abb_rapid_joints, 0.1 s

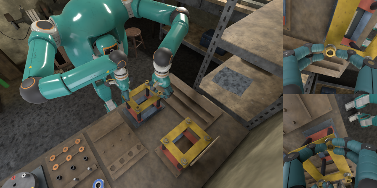R joints 85 45 -65 111 86 -94 -76, 401 -75 135, 0 0 -100, -93 38 0, 11, tips 0 -15 129, 12 12 130, -12 14 131. L joints 93 40 -74 85 -90 87 -100, 502 65 133, 1 0 -100, -96 -27 -1, 23, tips 0 21 129, 12 -19 131, -12 -20 130. Torso joints 476. Base. Camera 794 -251 705, -49 34 -80, 62 79 -5
T_ROB_R: MoveAbsJ [84.9,45.5,-65.4,111.1,86.0,-94.1,-75.6], vmax, fine, tool0;
T_ROB_R: g_MoveTo 11.3;
T_ROB_R: Set_thumb [0.0,-15.2,129.1];
T_ROB_R: Set_index [11.5,12.3,130.3];
T_ROB_R: Set_middle [-11.5,14.2,131.0];
T_ROB_L: MoveAbsJ [93.1,39.7,-73.9,85.5,-90.3,87.5,-99.5], vmax, fine, tool0;
T_ROB_L: g_MoveTo 23.2;
T_ROB_L: Set_thumb [0.0,20.8,129.4];
T_ROB_L: Set_index [11.5,-19.3,131.1];
T_ROB_L: Set_middle [-11.5,-19.7,130.3];
Set_torso [476.1];
Set_base [0.0,0.0,0.0];

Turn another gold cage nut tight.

T_ROB_R: MoveAbsJ [84.0,45.1,-64.3,111.2,85.5,-94.9,-46.0], vmax, fine, tool0;
T_ROB_R: g_MoveTo 0.0;
T_ROB_R: Set_thumb [0.0,-9.7,126.6];
T_ROB_R: Set_index [11.5,8.5,128.0];
T_ROB_R: Set_middle [-11.5,7.8,127.4];
T_ROB_L: MoveAbsJ [93.2,39.5,-73.9,85.1,-90.3,87.7,-70.7], vmax, fine, tool0;
T_ROB_L: g_MoveTo 23.3;
T_ROB_L: Set_thumb [0.0,20.7,129.4];
T_ROB_L: Set_index [11.5,-19.4,131.1];
T_ROB_L: Set_middle [-11.5,-20.0,130.3];
